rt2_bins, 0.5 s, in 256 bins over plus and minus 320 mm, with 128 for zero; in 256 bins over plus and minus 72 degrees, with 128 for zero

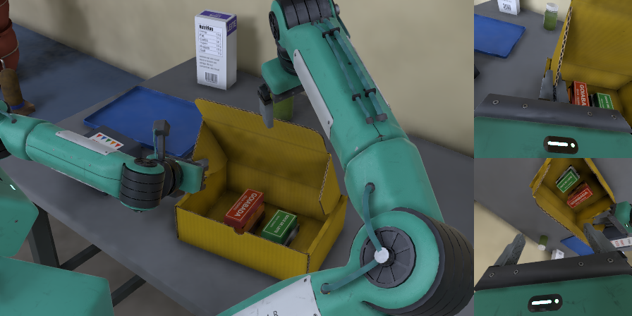R 486 -359 357, 43 5 -90, -58 78 -24, 103. L 560 -156 151, 91 -20 -37, -21 -98 2, 3. Base. Camera -353 -478 838, 79 21 -57, 26 -97 0

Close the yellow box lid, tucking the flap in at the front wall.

0 160 145 123 113 163 181 16 128 128 128 128 128 128 254 128 128 128
